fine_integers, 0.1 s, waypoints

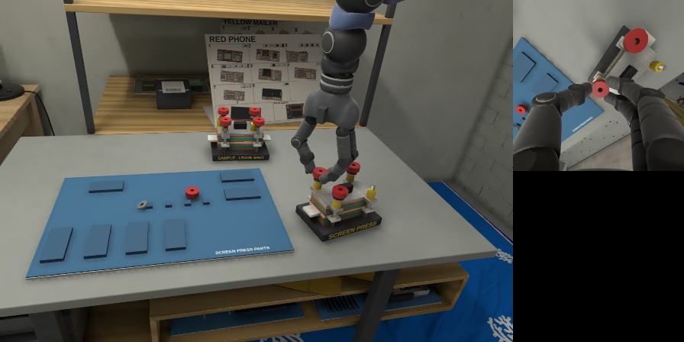R 616 -243 123, 0 0 -100, -94 -33 0, 19, tips 0 -21 176, 15 21 177, -15 20 178. Base. Camera 170 295 522, 66 -54 -52, -60 -80 7
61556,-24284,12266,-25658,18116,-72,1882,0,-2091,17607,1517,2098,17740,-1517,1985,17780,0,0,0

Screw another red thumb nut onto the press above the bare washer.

61613,-24426,12316,-23171,21195,-69,479,0,-804,17113,1517,1171,17447,-1517,1018,17468,38,19,2
